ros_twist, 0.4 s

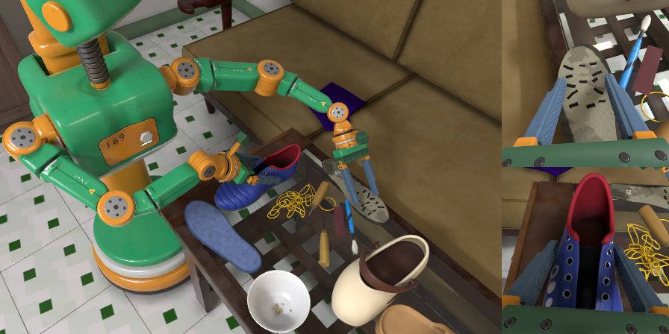R 277 285 493, 6 80 -60, 100 -7 0, 73. L 489 446 472, 75 -16 -64, -21 -98 0, 52. Camera 755 -148 1273, -50 40 -77, 61 79 1

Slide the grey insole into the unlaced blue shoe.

right_twist: {linear: {x: 0.000, y: 0.000, z: 0.000}, angular: {x: 0.00, y: 0.00, z: 0.00}}
right_gripper: {position: 0.064}
left_twist: {linear: {x: -0.001, y: 0.000, z: -0.023}, angular: {x: 0.00, y: 0.00, z: 0.00}}
left_gripper: {position: 0.052}
